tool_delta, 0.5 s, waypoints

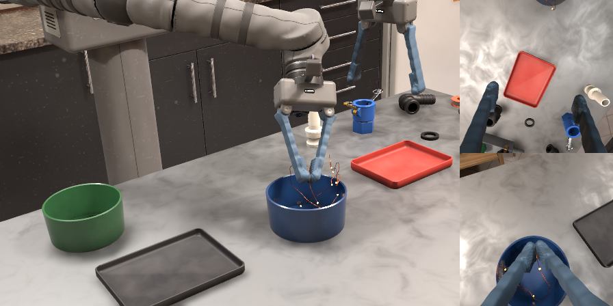R 96 468 941, -5 79 -61, -97 -19 -17, 0. L 269 385 1157, 0 100 0, -72 0 69, 124. Camera 1380, -3 41 91, 100 7 0

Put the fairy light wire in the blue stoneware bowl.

R461475539527467517501
